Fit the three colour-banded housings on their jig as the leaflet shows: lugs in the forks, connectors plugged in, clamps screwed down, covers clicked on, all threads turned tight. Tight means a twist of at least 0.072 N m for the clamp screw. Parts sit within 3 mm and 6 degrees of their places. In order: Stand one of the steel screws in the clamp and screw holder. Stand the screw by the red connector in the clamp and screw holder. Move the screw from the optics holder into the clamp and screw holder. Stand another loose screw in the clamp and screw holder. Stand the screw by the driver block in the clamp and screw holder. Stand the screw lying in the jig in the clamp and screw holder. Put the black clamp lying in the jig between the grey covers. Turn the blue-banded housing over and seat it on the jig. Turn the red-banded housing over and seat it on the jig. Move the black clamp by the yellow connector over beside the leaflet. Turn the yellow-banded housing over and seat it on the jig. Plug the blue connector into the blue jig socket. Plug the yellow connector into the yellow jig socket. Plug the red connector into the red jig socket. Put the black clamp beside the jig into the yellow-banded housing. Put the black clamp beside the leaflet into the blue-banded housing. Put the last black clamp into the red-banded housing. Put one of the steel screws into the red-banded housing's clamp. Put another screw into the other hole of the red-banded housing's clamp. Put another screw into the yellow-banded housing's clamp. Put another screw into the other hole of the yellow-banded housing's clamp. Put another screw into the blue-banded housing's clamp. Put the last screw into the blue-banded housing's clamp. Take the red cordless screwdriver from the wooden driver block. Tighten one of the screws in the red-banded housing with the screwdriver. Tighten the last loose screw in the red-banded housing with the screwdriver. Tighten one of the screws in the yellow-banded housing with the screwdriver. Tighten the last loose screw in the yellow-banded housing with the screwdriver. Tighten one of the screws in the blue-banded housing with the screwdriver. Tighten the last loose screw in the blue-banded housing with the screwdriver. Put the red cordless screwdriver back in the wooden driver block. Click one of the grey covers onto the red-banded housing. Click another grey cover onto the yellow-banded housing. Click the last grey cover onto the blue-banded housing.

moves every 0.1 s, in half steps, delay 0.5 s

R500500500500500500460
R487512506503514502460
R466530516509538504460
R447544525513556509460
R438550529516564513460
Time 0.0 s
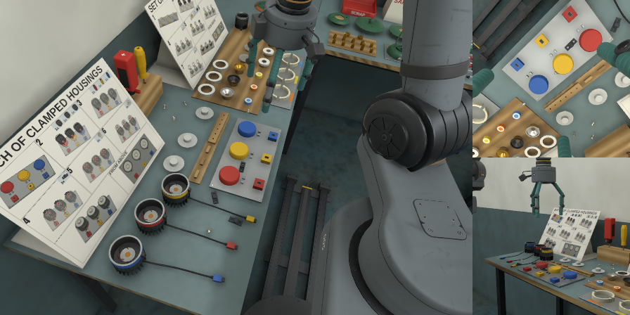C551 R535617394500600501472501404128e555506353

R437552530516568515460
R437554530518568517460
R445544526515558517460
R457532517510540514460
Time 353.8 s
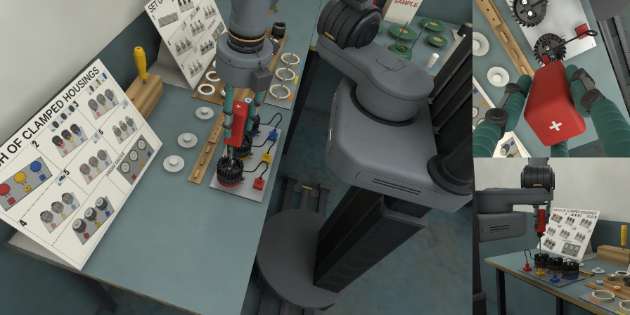C551 R513626374500600500600500500047e551515400

hold
hold
hold
hold
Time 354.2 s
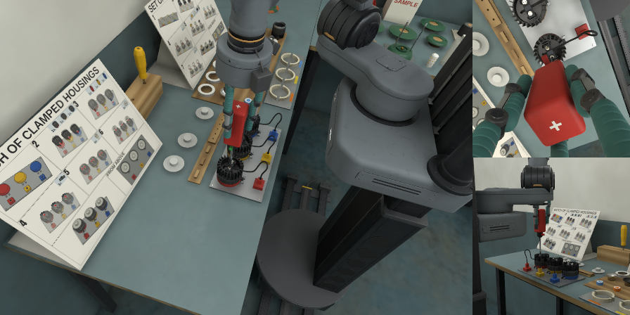C551 R513626374500600500600500500047e551516399

hold
hold
hold
R499510502
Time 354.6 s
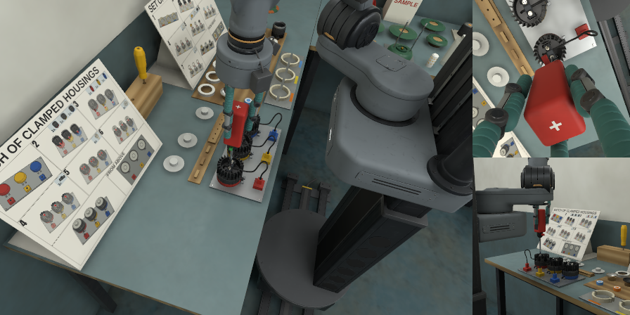C551 R513626374500600500600500500047e551516399

hold
R500508500
hold
hold
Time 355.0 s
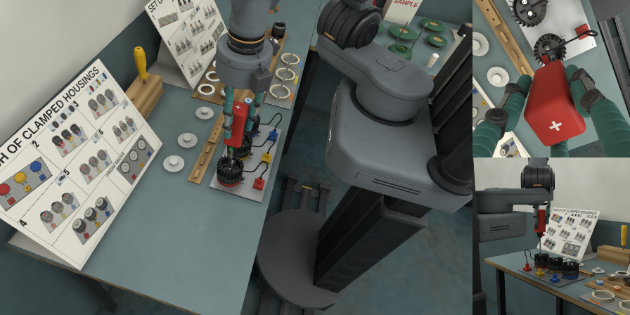C551 R513626374500600500600500500047e551516399

hold
hold
hold
hold
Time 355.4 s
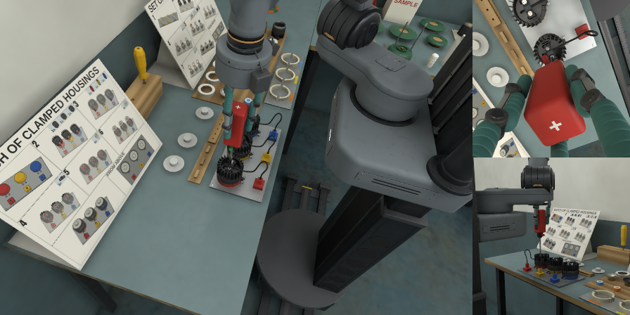C551 R513626374500600500600500500047e551516399

hold
hold
hold
hold
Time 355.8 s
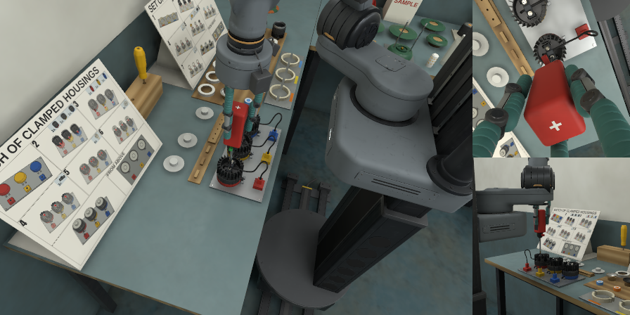C551 R513627374500600500600500500047e551516399

hold
hold
hold
hold
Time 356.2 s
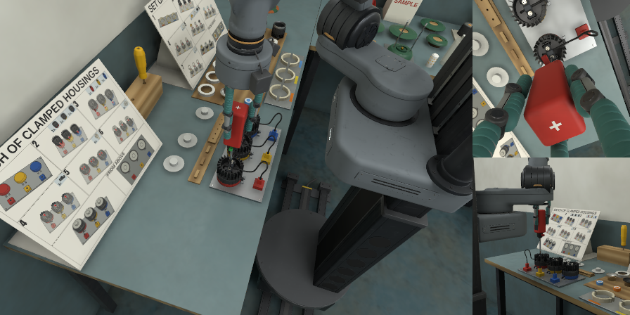C551 R513627374500600500600500500047e551516399

hold
hold
R500506500
hold
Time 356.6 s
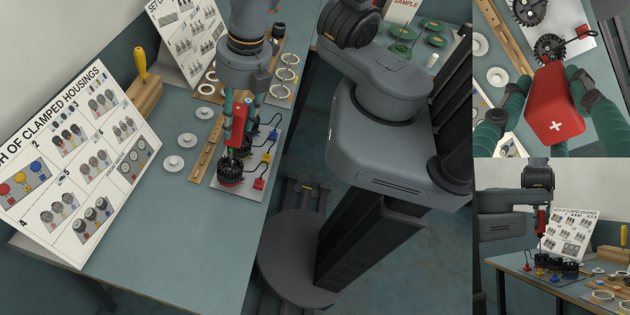C551 R513627374500600500600500500047e551516399

hold
hold
R500508500
hold
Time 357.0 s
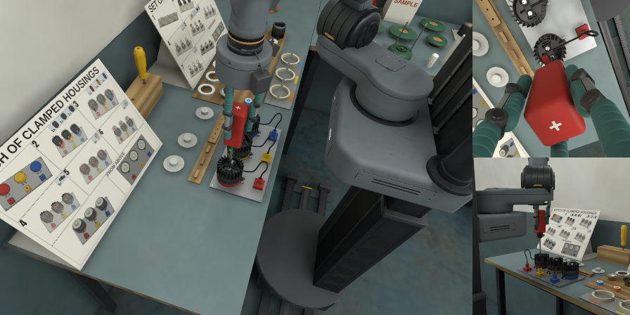C551 R513627374500600500600500501047e551516399

hold
hold
hold
hold
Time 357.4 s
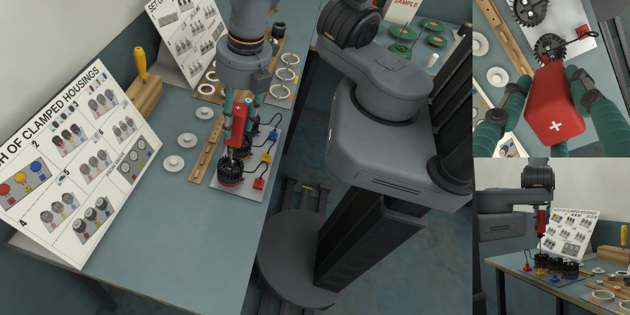C551 R513627374500600500600500501047e551516399

hold
hold
hold
hold
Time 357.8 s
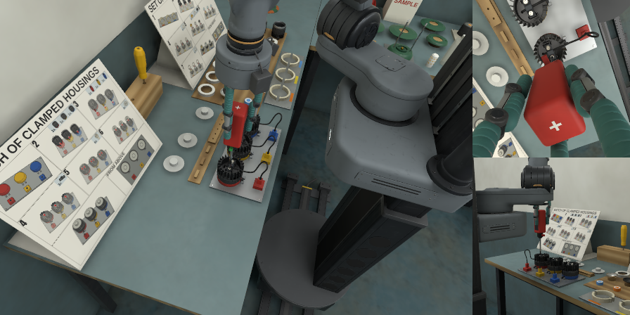C551 R513627374500600500600500503047e551516399

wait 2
R500504500500494500500
R498500499500482500500
R498498499500476500500
R500498500499474502500
R500496500499484502500
R500494500
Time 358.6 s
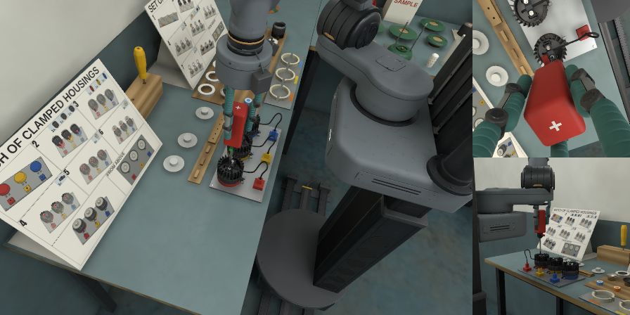C551 R513627374500600500600500504047e551516399

R500492500
R500490500
R500486500
R502482501500502500500
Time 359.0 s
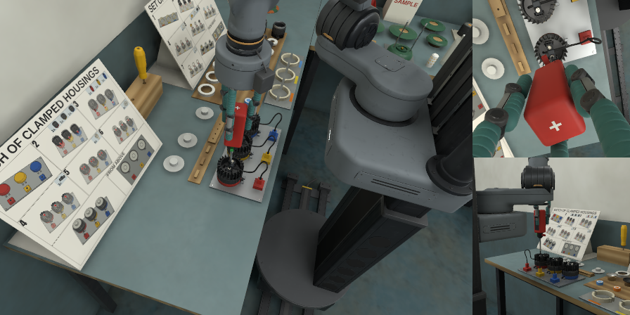C551 R513627374500600500598500521047e551516399

R506474513500512500500
R508472524500524500500
R508494527500528500500
R506520520500524500500
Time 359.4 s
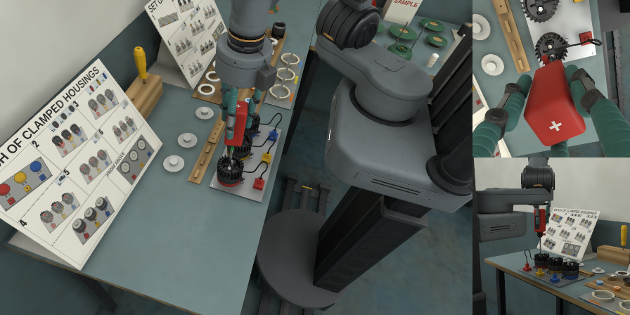C551 R513625374500600500598500521047e552515400

R503520509501514498500
hold
R500498500500500500500
hold
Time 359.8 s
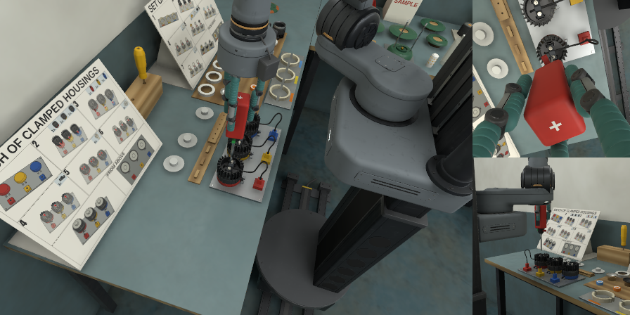C551 R514620377499600500600501510047e556514404

hold
R500502500
R502502501
R502502501
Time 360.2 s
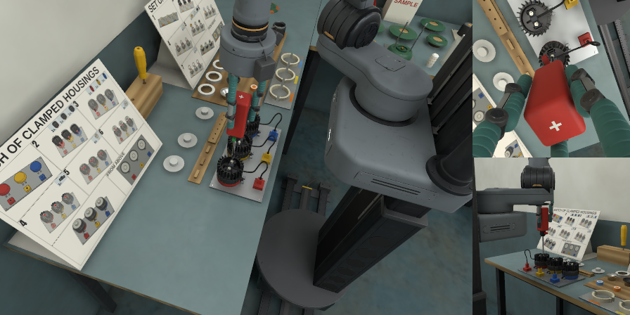C551 R515624379500600500600500501047e555514403

R500504500
R500506500
R500508500
R500510500
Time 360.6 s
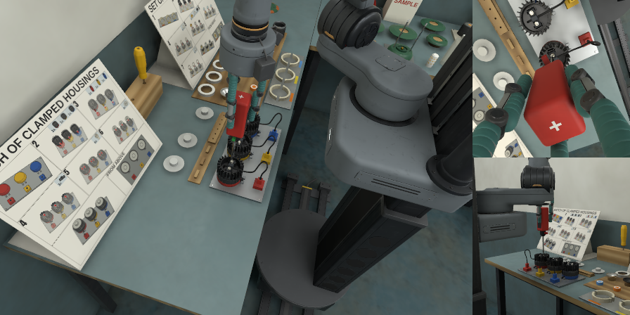C551 R515624379500600500600500501047e555514403

R500510500
R500514500
R500516500
hold
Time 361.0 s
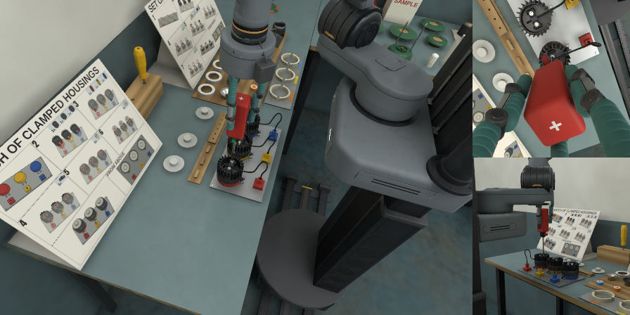C551 R515625379500600500600500501047e554515403

R499518502
hold
hold
hold
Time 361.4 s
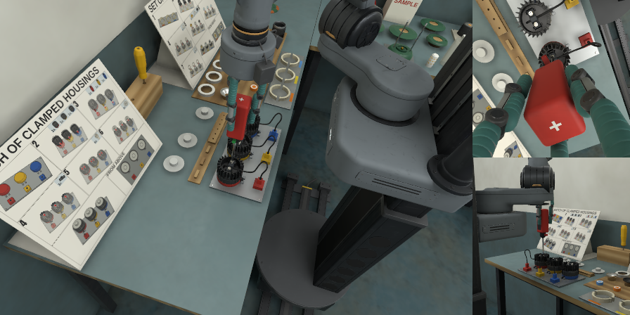C551 R515626379500600500600500501047e554514403

hold
hold
hold
hold
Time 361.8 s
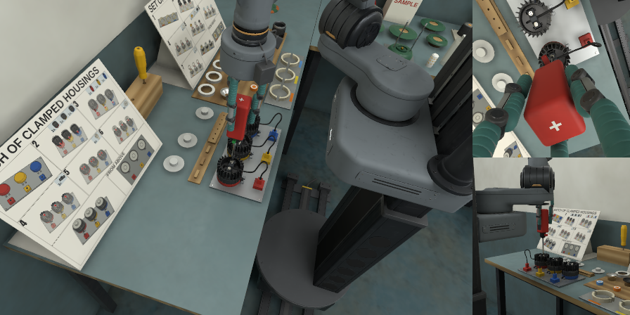C551 R515626379500600500600500501047e553515403

hold
hold
hold
R500512500
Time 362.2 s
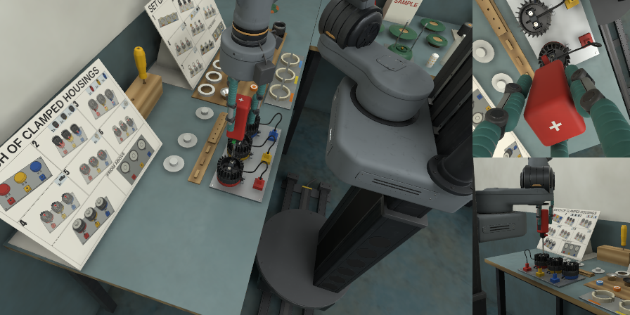C551 R515626379500600500600500501047e553515403

R500510500
hold
hold
hold
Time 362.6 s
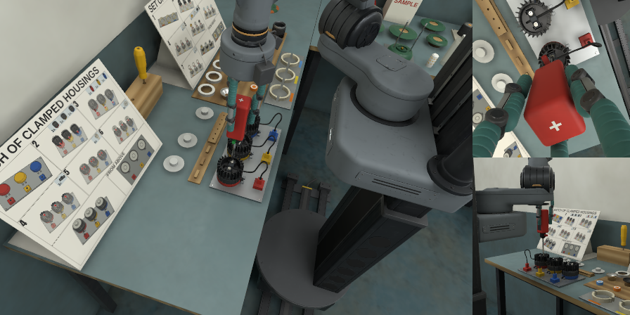C551 R515626379500600500600500501047e553515403

hold
hold
hold
hold
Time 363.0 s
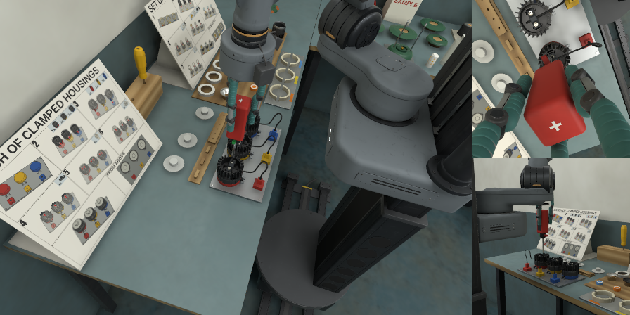C551 R515627379500600500600500501047e553515403

hold
hold
hold
hold
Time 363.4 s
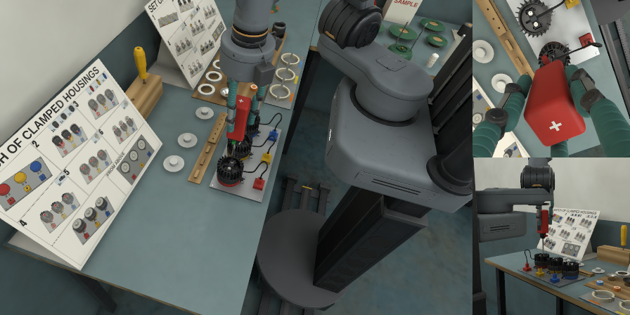C551 R515627379500600500600500501047e553515403

hold
hold
hold
hold
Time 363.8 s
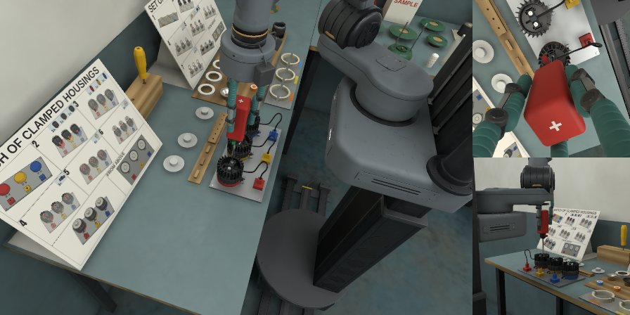C551 R515627379500600500600500501047e553515402

hold
hold
R500506500
hold
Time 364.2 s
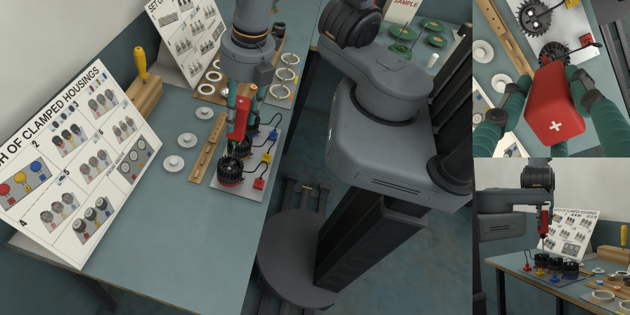C551 R515627379500600500600500501047e553515402

hold
R499508502
hold
hold
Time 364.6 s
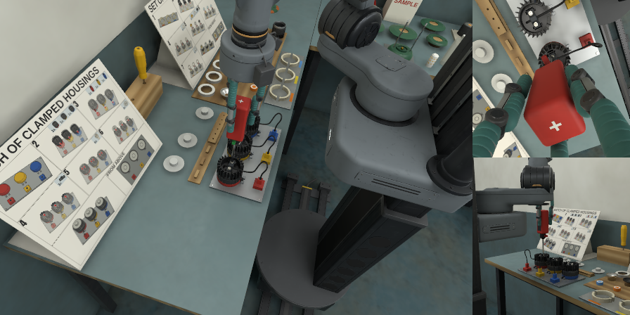C551 R515627379500600500600500501047e553515402

R500508500
hold
hold
hold
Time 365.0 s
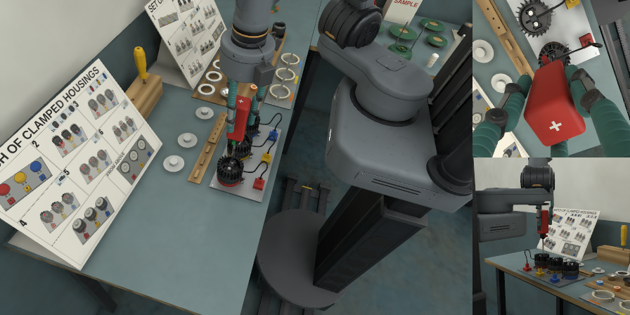C551 R515627379500600500600500502047e553515402

hold
hold
hold
hold
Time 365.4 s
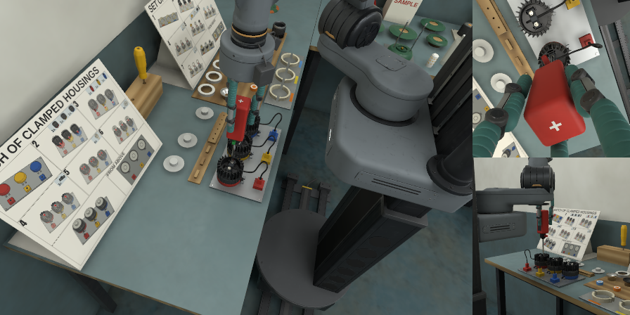C551 R515627379500600500600500503047e553515402

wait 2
R500504500499494502500
R498500499499482502500
R497500501500476500500
R498498499500476500500
R500498500499484502500
R500496500
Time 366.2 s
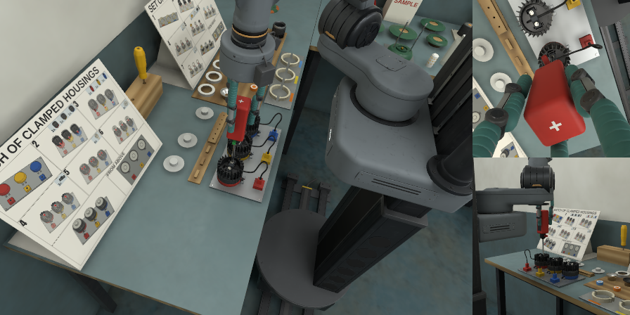C551 R515627379500600500600500504047e553515402

R500492500
R498488499
R500484500
R501480503500498500500
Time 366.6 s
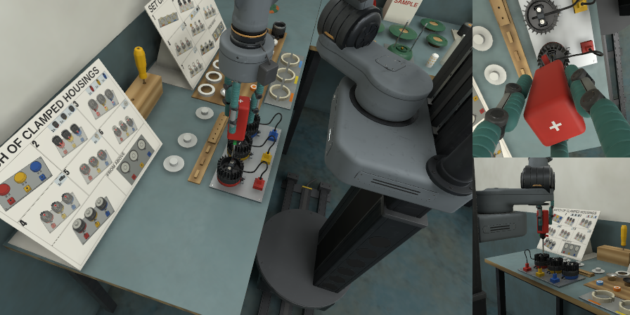C551 R515627379500600500598500522047e553515403

R505474518500490500500
R511472538500480500500
R518480564500474500500
R522494579500472500500
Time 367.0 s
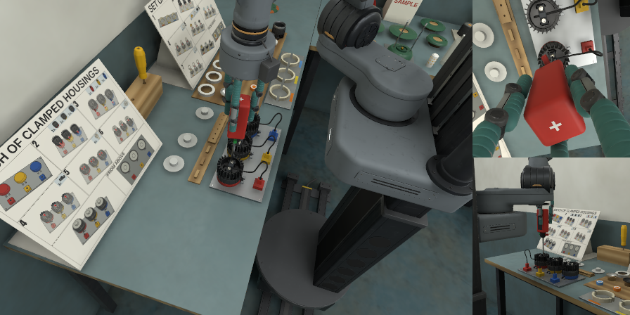C551 R515625379499600500598501522047e555514403

R519514563501474498500
R512526537503480499500
R503520514503488499500
R501506503
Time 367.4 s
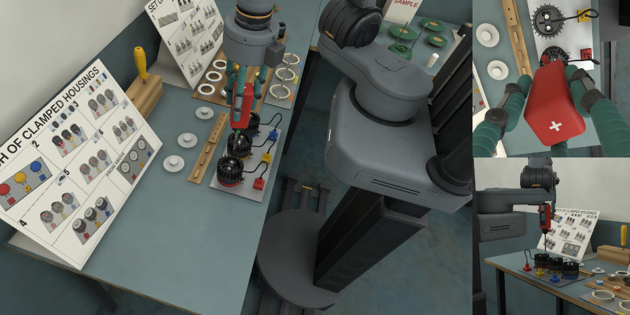C551 R517620387499600499594501535047e561513409

hold
hold
R502500501
R502502501
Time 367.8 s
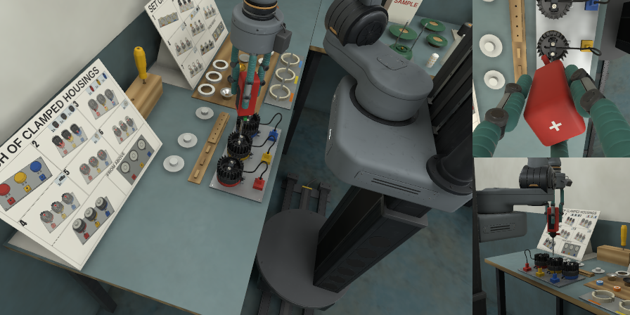C551 R520624397500600500587500549047e563513412

R502504501
R503504499
R501506498
R500508500
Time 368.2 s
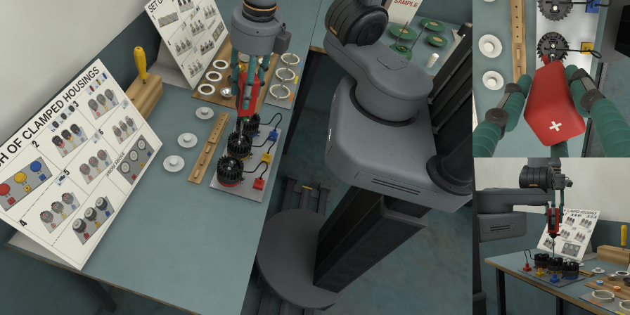C551 R520624397500600500587500549047e563513412

R500510500
R502510501
R502514501
R500516500
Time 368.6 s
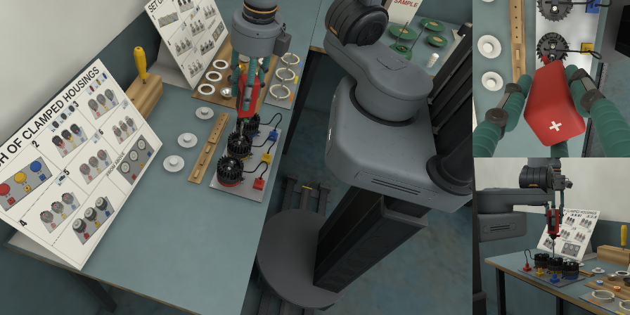C551 R520625397500600500587500549047e562513412

hold
R499518502
hold
hold
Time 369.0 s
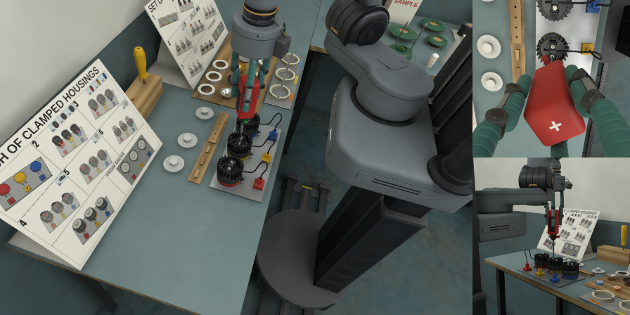C551 R520626397499600500587501549047e561513412

hold
hold
hold
hold
